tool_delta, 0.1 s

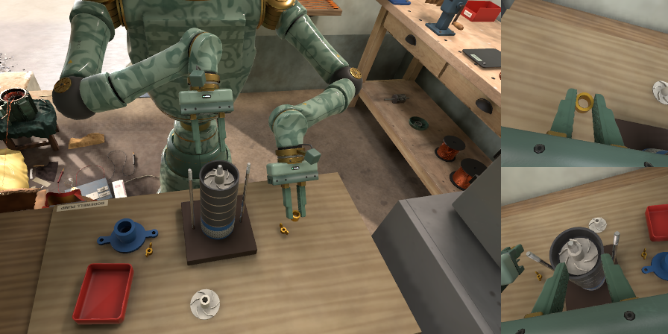R -39 493 491, 16 70 -69, -98 0 -22, 42. L 169 615 418, 17 70 -70, -97 0 -23, 21. Base. Camera 782, 7 74 67, 100 -10 0

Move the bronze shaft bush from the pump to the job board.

R502487498501499500500 L492503512500500500479 B500500500
